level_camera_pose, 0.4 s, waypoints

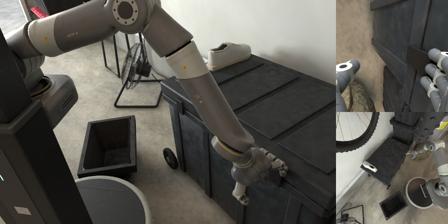R 219 725 609, 38 89 25, 74 -46 49, 124, tips 0 -73 176, 30 74 178, 0 75 178, -30 71 178. Camera 1273, -6 57 82, 99 10 0
R555681402538589525574454549124t500500500i500500500m500500500r500500500

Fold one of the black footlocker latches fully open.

R550684399535591523576458550114i500492501m500490502r500498500
